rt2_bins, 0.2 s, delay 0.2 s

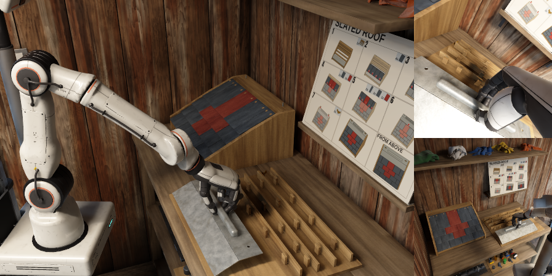R 563 79 83, 0 0 -100, 92 39 0, 16, tips 21 46 176, 34 83 178, 8 84 178, -14 58 81, -31 58 73. Base. Camera 647 -1070 928, -9 88 -46, 100 8 -4

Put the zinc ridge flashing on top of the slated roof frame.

0 129 144 161 128 128 128 252 128 128 128 128 128 128 128 128 128 128 129 127 128 128 128 128 128 128
